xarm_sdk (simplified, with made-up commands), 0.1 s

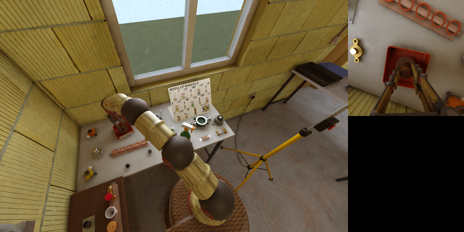R 735 341 63, 1 0 -100, -44 90 0, 32. Base. Camera 51 168 944, 57 -24 -79, -38 -93 1
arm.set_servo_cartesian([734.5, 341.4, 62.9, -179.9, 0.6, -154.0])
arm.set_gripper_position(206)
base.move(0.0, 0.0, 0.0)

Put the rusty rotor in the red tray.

arm.set_servo_cartesian([734.0, 340.9, 60.9, -179.8, 0.5, -154.0])
arm.set_gripper_position(349)
